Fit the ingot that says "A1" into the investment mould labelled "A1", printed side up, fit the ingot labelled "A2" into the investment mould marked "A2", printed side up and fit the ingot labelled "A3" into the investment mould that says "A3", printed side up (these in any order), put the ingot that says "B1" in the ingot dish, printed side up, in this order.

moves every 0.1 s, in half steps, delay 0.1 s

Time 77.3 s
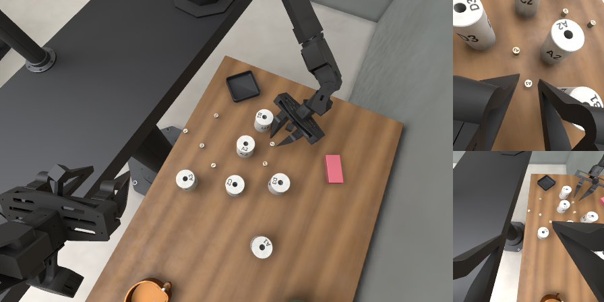C572 R452591272522572566597490478066 L529661309458587475453503588027

hold
hold
L505500492
L507512491496498500500
L509518490
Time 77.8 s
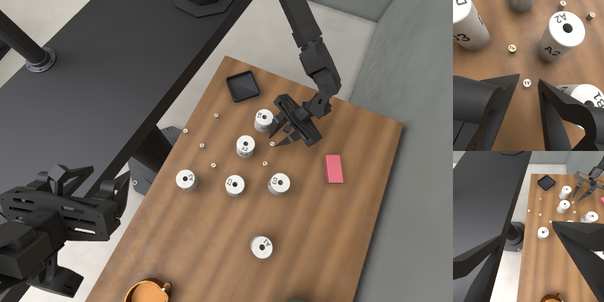C572 R452591272522572566597490478066 L529663309458588478456502590027

L511514489
L511510489
L511504489495500498500
L509498490
hold
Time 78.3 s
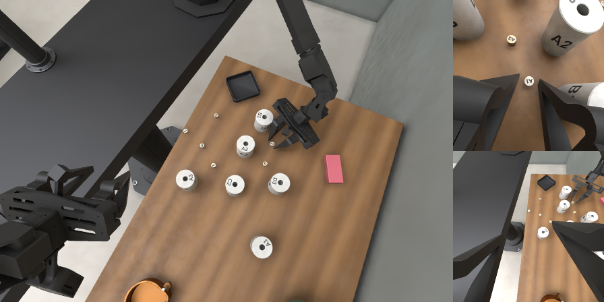C572 R452591272522572566597490478066 L530668309458588477455502589027

hold
hold
L508488488495498498473
hold
hold
L507488491
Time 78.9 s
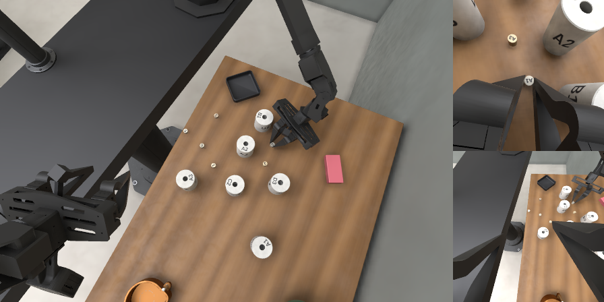C572 R452591272522572566597490478066 L530668309458588477455502589012

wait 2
L505456492495498498500
L503424490494496496500
L491388493492490496500
L476358492488484496500
L440362499485482499500
L405382508484480504500
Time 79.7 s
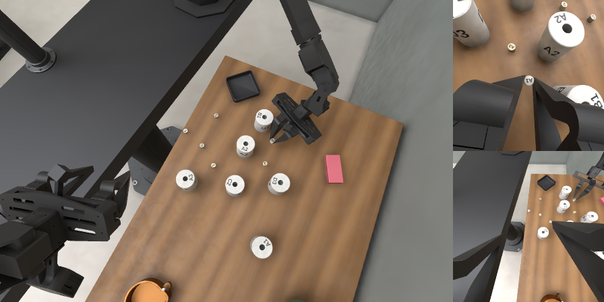C572 R452591272522572566597490478066 L527657310459588474450503586012

L377410514486480503500
L364432514488478502500
L364456514490478497500
L371478516493478494500
L400516514498480494500
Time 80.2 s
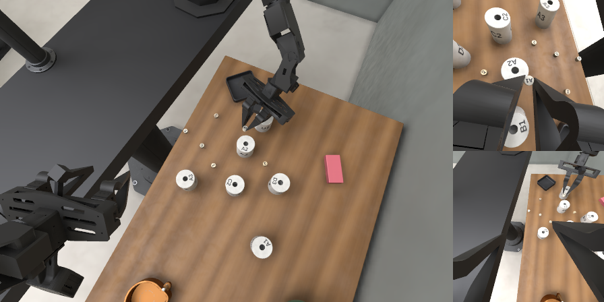C572 R452591272522572566597490478066 L503647315462585465438505578012

L432550512500484496500
L464566507500488496500
L484572504499488498500
L493566503
L497554499498492501500
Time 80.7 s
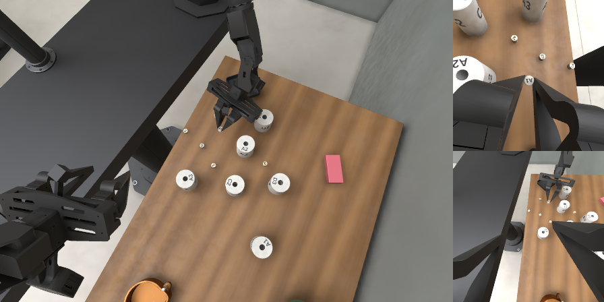C572 R452591272522572566597490478066 L491659317467587462431506572012

L499534498
hold
hold
hold
L500500487
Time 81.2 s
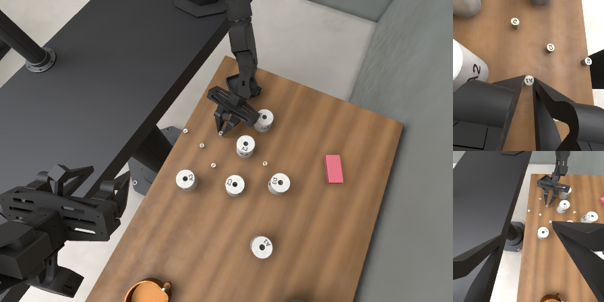C572 R452591272522572566597490478066 L491665318468587461429505570012

L501504480496500500500
L502506476
L502502478
L502498482
L501494487497500499512
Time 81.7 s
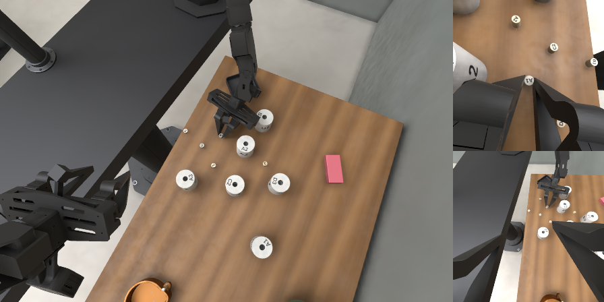C572 R452591272522572566597490478066 L491667317468586461429505570012

hold
hold
hold
L500490487496500500500
hold
hold
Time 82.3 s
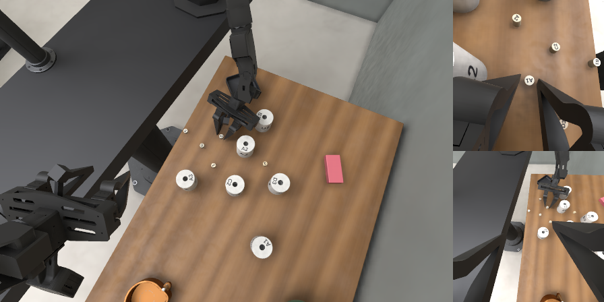C572 R452591272522572566597490478066 L491667316468587461429505570024

L500492489
hold
L502486489497500497503
L504462482496496495500
L505434473495492493500
L504414458496486489500
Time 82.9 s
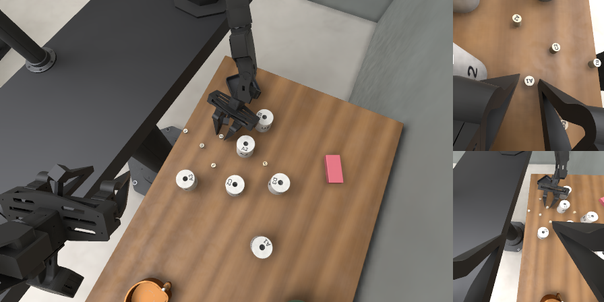C572 R452591272522572566597490478066 L491668317469587462428504569027

L501412446497484486500
L497438439503484484500
L491464437509484484500
L489472430509484484500
L487482426513482484500
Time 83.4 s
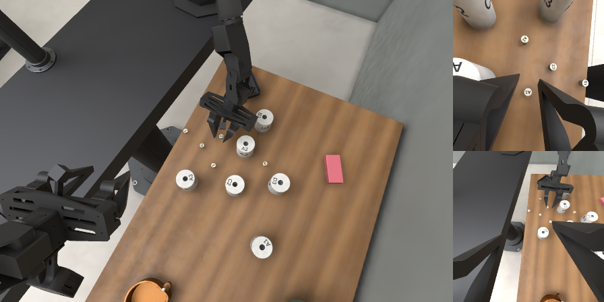C572 R452591272522572566597490478066 L490659310479591464419505559027

L486482418513480484500
L489480412515476484500
L490488422513478484500
L495498440510484488500
L499500462505492492500
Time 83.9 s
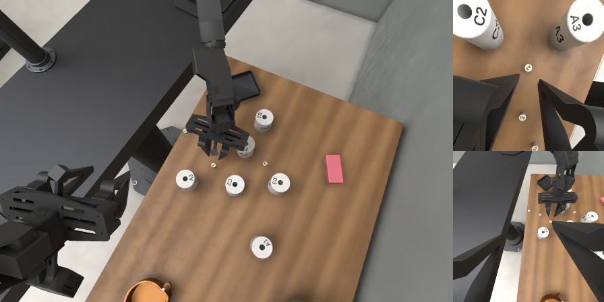C572 R452591272522572566597490478066 L487658296493596473410506544027

hold
hold
hold
L497500493
L496514495498500501500
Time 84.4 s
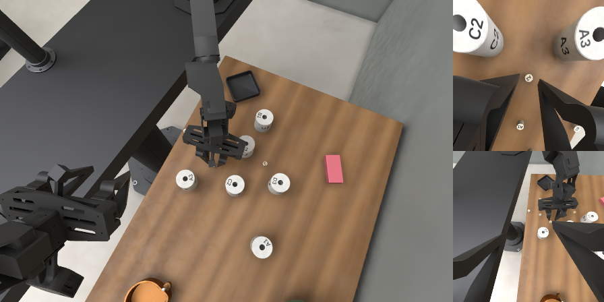C572 R452591272522572566597490478066 L487660292497597477409507541027

L494522496
L493522498
L495516498
L494510496
L496504495
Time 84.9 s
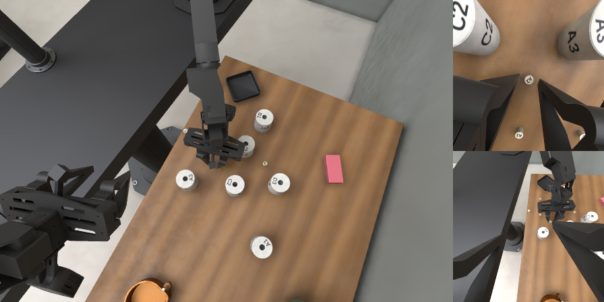C572 R452591272522572566597490478066 L486665293497597477409507541027

hold
hold
hold
L496492495496502501473
hold
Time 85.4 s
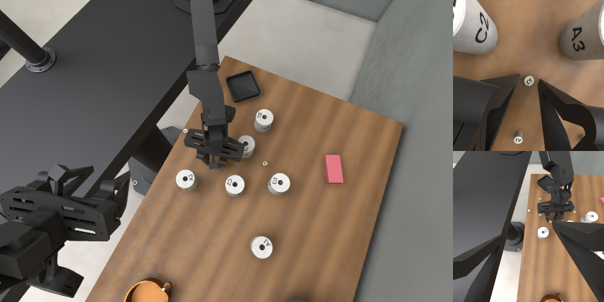C572 R452591272522572566597490478066 L486666293497597477409507541027

hold
hold
L498492494497500499500
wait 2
L501462491494500500500
L508432488490498502500
L523404498484498504500
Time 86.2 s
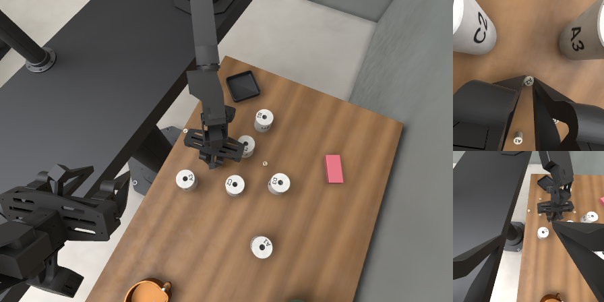C572 R452591272522572566597490478066 L486666293497597477409507542011

L542380504478496504500
L566376518474496503500
L583384529474494503500
L592392536474492505500
L590402537474492505500
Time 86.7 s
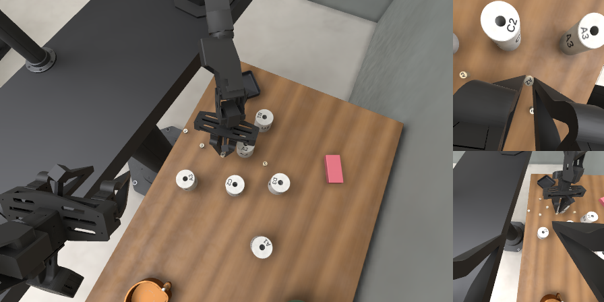C572 R452591272522572566597490478066 L497650299494594467409508540011

L580430532474492505500
L562466524476494505500
L539504518483494506500
L517526511
L506522504
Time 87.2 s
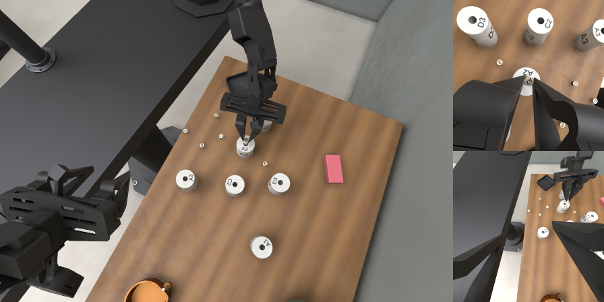C572 R452591272522572566597490478066 L509648305491590457407508536011

L500516500
L499504498498498501500
hold
hold
L500494489
L498494484
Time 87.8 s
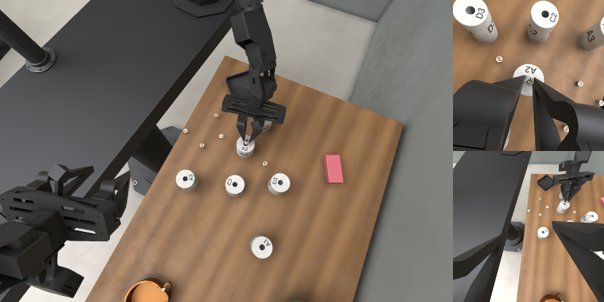C572 R452591272522572566597490478066 L509651306491589456407508535011

L495500487
L495502491497502499500
L501500491
L509494490
L507484491
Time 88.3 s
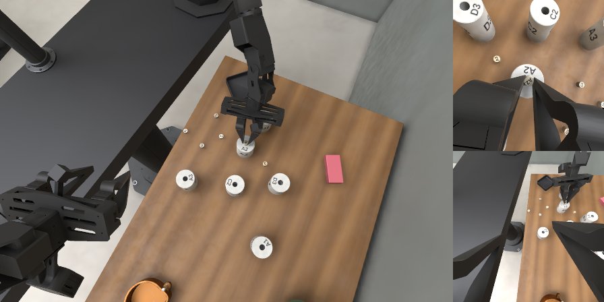C572 R452591272522572566597490478066 L508653305490590457407507536011

L504474492497500497500
L504480492500500496500
L505488492505500496500
L507490491509500495500
L507492491512500493500
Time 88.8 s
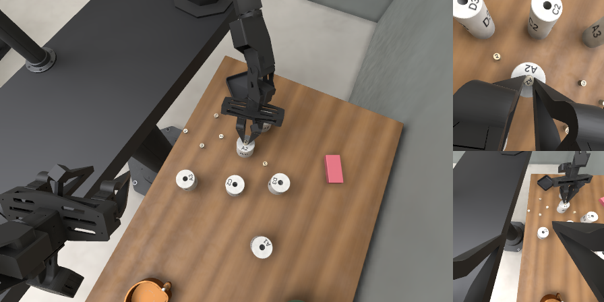C572 R452591272522572566597490478066 L509653306491591459407507535011

L505492490516500492500
L507490489520500490500
L506490487520500490500
L506490487517500489500
L506488487512500491500
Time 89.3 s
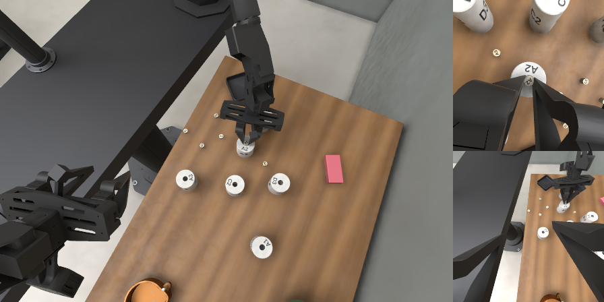C572 R452591272522572566597490478066 L510654305496596473406506535011

hold
hold
L503488490499500498511
hold
L503488490497500499500
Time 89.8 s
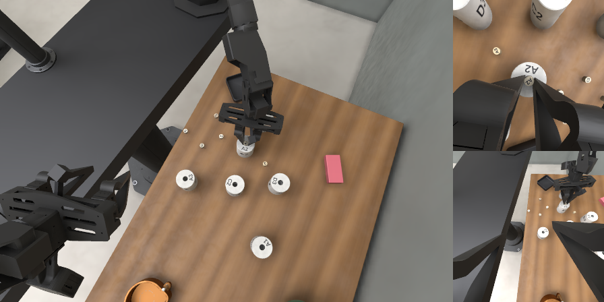C572 R452591272522572566597490478066 L510654305499598478407507535022

hold
hold
hold
R511502511499504498461 L505462496487502500500
R524520523498510501500 L508438504480504503500
R542542544494518502500 L515426524469506507500
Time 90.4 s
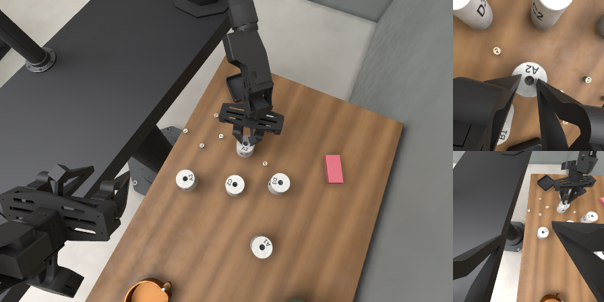C572 R452591272523572566597490478051 L510654305499597478407507535022

R557560560491522503500 L524422540459506511500
R566574569489526504500 L530434551457506512500
R574580573489526504500 L532446556460504513500
R578584571489528506500 L525452555464502513500
R580584571489528506500 L520454554464500513500
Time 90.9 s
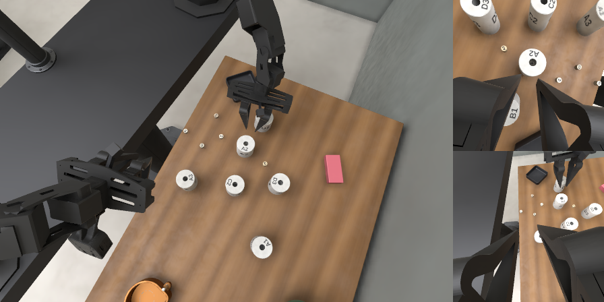C572 R462605283527577557593495463027 L513647314489591460410507542022

R578584571489528506500 L518456553465500515500
R578584573489528506500 L520456554465500515500
R577586576490526508500 L523454557462500518500
R578586578492526507500 L525452561461502521500
R576586578493526509500 L523452557461502521500
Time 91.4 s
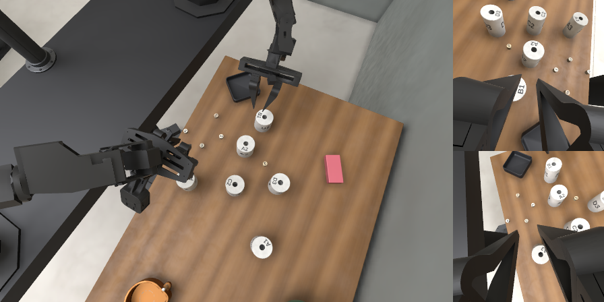C572 R478628298530585544582501443027 L517643328476577441411507546022

R574586579493526509500 L521454550464500518500
R572582578493524509500 L514460531474500512500
R566574574493522509500
R551560558494518507500
R538542539497512503500 L500478496493500498500
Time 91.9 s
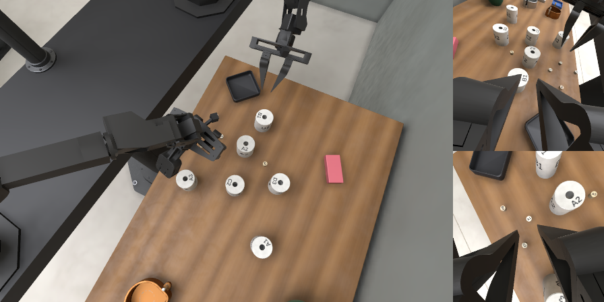C572 R490647311529589534570505429027 L520639337468564430411505546022

R525518523
hold
hold
hold
R512488508
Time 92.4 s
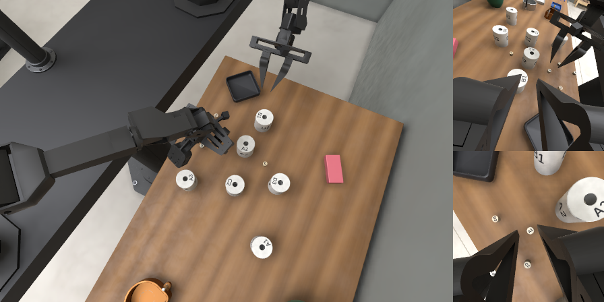C572 R493655315527591531566505425027 L520639337467563430411505546022

R514500508
R514512508
R514514508
R514510508
R514504510
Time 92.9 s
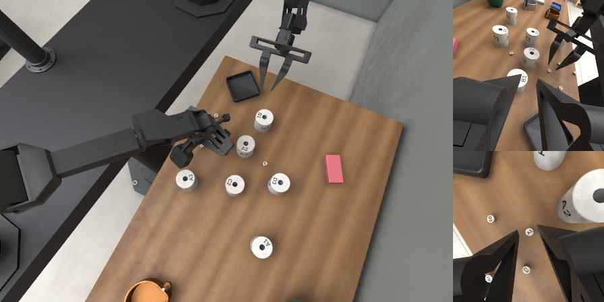C572 R494660315527591530566505425027 L520639337467563430411505546022

R514500510
R514496510
R512490508
hold
hold
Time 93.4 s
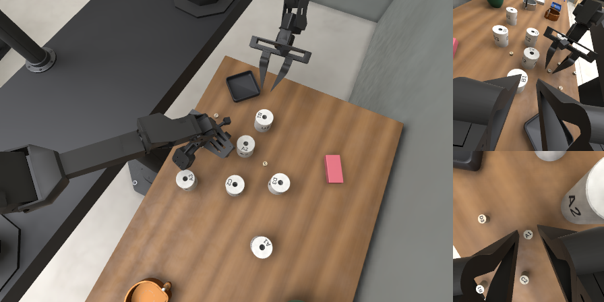C572 R494664315527591530566505425027 L520639337467563430411505546022

hold
R511464507504500492500
R512450508505500490500
R511446507
hold
hold
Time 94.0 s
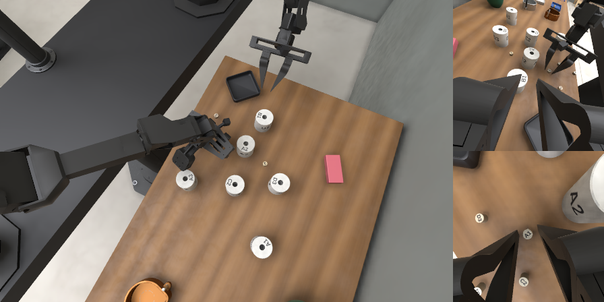C572 R494665315527591530566505425027 L520639337467563430411505546022

hold
R515444512505500490473
hold
hold
hold
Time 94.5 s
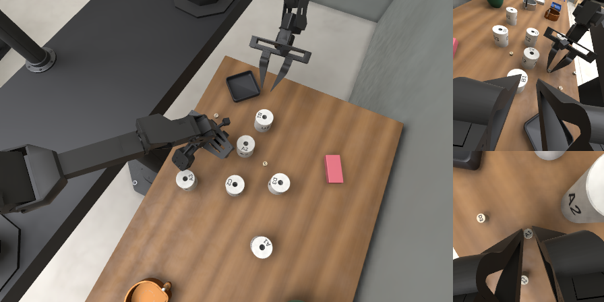C572 R494664315528591530566505425012 L520639337467563430411505546022

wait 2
R514426510505502492500
R515406505507504489500
R518376491508510488500
R523358470509514484500
R536360437512520481500
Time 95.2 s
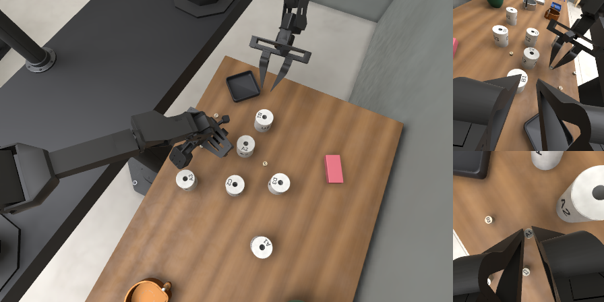C572 R494658314530590530564505423012 L520639337467563430411505546022

R549376407513522478500
R557402383515524477500
R558422370515526477500
R557434366513526478500
R552440365511526479500
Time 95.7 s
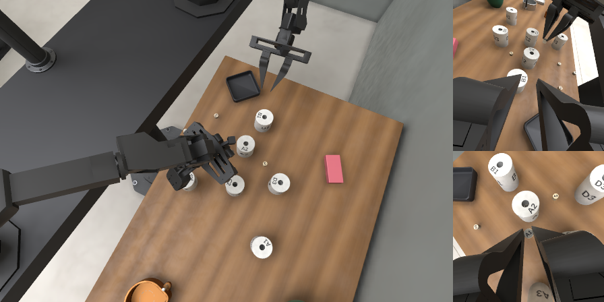C572 R502646292544585530551505414012 L520639337467563430411505546022

R551444368509524479500
R551446368509524479500
R554460369506522483500
R556472368506524487500
R556478370505522490500
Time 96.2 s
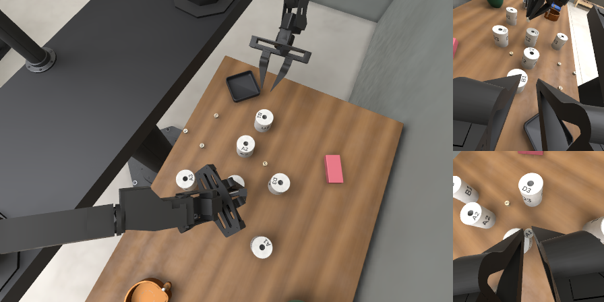C572 R509645265554580526537505407012 L520639337467563430411505546022

R556482370504522492500
R553484373502520493500
R550482381502520493500
R540488408502516493500
R531494439501512491500
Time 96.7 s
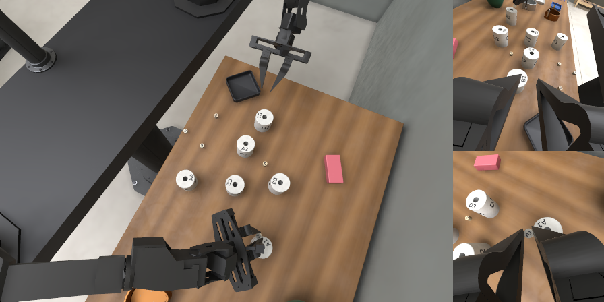C572 R517645240559579519523505403012 L520639337467563430411505546022

R521494471
hold
hold
hold
R517480504
R517488511
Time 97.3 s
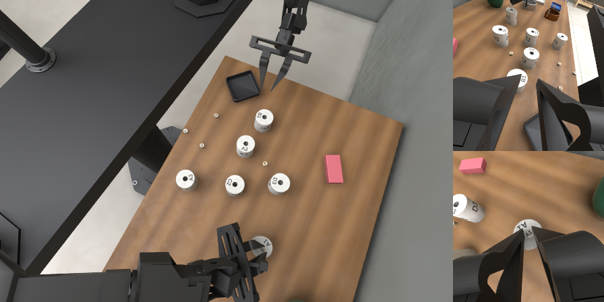C572 R518648236560578517521506402012 L520639337467563430411505546022

R511498513499500496500
R502504512499500498500
R506498504
R509490495
R505496496500500500500
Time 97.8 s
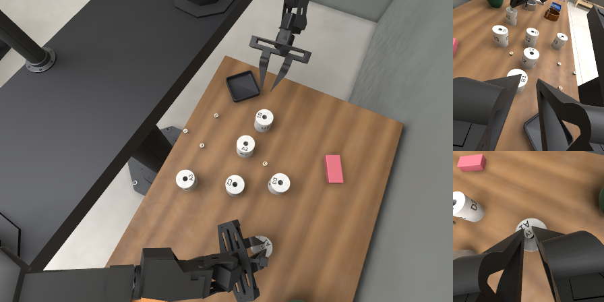C572 R519650238559579517521506402012 L520639337467563430411505546022

R497500499499500503500
R497494499
R503484501497500503500
R503482503497498510500
R504482505495498515500
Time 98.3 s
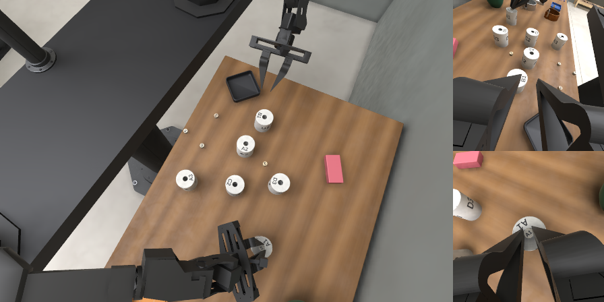C572 R518651237558580516520505402012 L520639337467563430411505546022

R507484508494496517500
R510484509494496519500
R512484510494496519500
R514484508496496517500
R512482508495496510500
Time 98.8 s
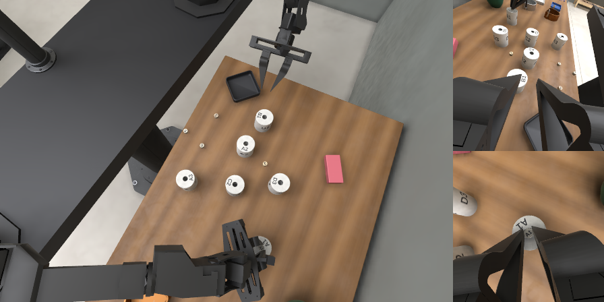C572 R518652238546588515520506402012 L520639337467563430411505546022

R514480508498498505500
hold
hold
hold
hold
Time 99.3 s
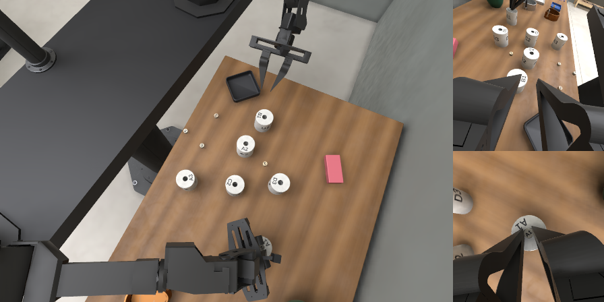C572 R518652238538591514521506402012 L520638337467563430411505546022

R510476505500500494510
hold
hold
hold
R508478504
R508478504499500496500
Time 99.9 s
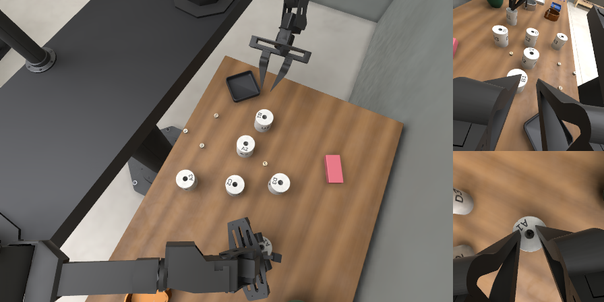C572 R519652239539591514521506402022 L520638337467563430411505546022

hold
hold
R510472503500498494500 L505482492497500497505
R509444501501496487500 L507492478502500495500
R507416497502490478500 L508504459509502490500
R498398490506484470500 L511514432520504484500
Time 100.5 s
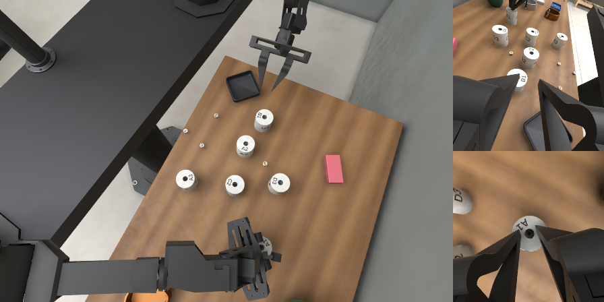C572 R518652239539591514522505403022 L520638336468564431411504545027

R493386481508480463500 L512524412527504479500
R485390471509480460500 L515526398530504476500
R479400467509480462500 L518526393531506474500
R476406470512480464500 L517524391531508474500
R475408477513480465500 L515520392531508474500
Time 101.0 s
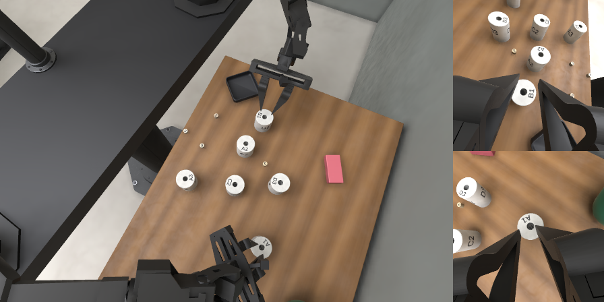C572 R514643236550583524538503408022 L521645321474579445412504547027

R475410479515480467500 L513520391533508473500
R479414482515482471500 L510522390533508473500
R487426488 L510528394533508473500
R495438493508496486500 L509534405531506474500
L509536433524506478500
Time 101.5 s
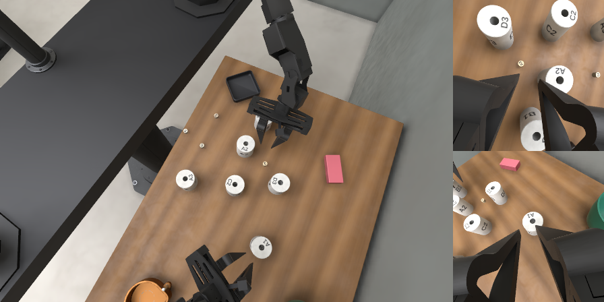C572 R508634232558571539553503415022 L523653299487594469414505550027

L510532458515504484500
L511516477
L510500488
L507488489499500496500
L505484490
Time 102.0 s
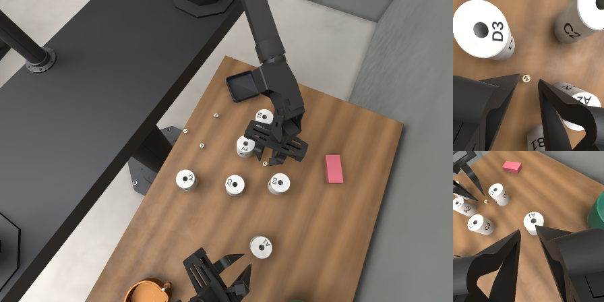C572 R508634232558571540553504415022 L523660293494598479415506553027

hold
L503486490
L502498493
L502512495496500501500
L502518495
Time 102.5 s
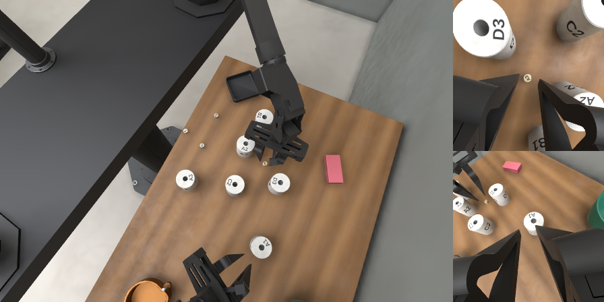C572 R508634232558571540553504415022 L524661293495598480415506553027

L503520497
L505514496
L504510494497500499500
L504504494
hold
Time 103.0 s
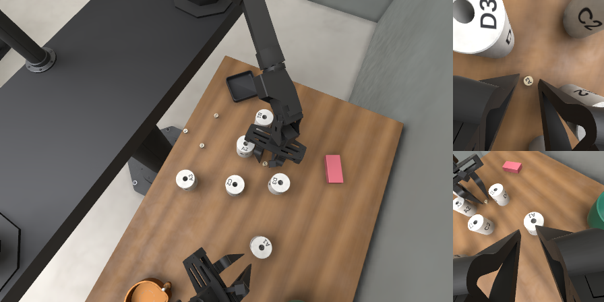C572 R508634232558571540553504415022 L524667294494598480415505553027

hold
hold
L504488492497500499473
hold
hold
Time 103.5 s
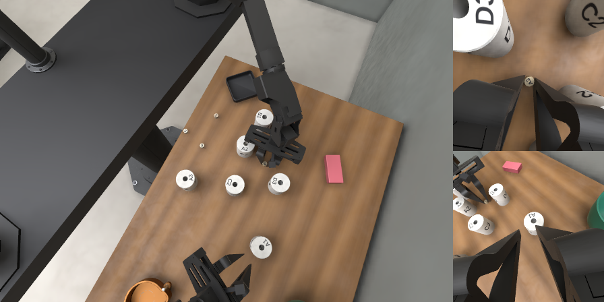C572 R508634232558571540553504415022 L524667294494598480415505553012

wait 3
L505452490493500498500
L503418486491498499500
L492384484487498500500
L476356475481498501500
L443362468477500502500
L409382461477500502500
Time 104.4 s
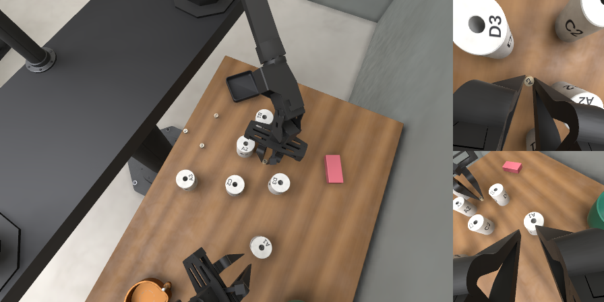C572 R508634232558571540553504415022 L522657293493597477414506551012

L379408455476502505500
L362424451476502505500
L359434452476502505500
L361438454477500506500
L364438455476500505500
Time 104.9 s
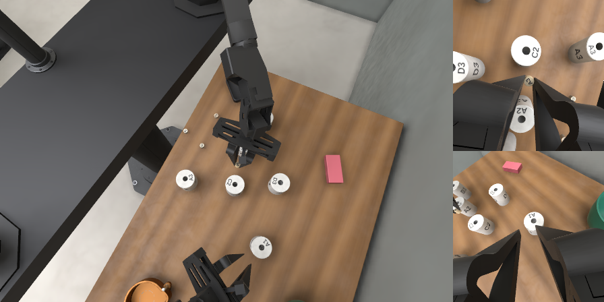C572 R508634232558571540553504415022 L498648287489594468414507551012

L367440458476500505500
L373462462479500506500
L384488469482502504500
L417508478487502505500
L450524487491502503500
